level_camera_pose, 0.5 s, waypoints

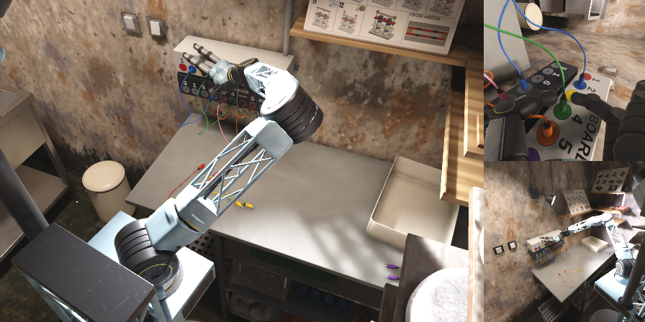R -156 890 1327, -63 47 61, -47 -86 19, 21, tips 0 -24 158, 30 125 157, 0 21 160, -30 125 157. Base. Camera 1239, -1 72 70, 100 2 0
R461723582437547561453414519021t500500500i500500500m500500500r500500500 B500500500

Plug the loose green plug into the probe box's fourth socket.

R461723581439547564453414519019t500501500m500498500
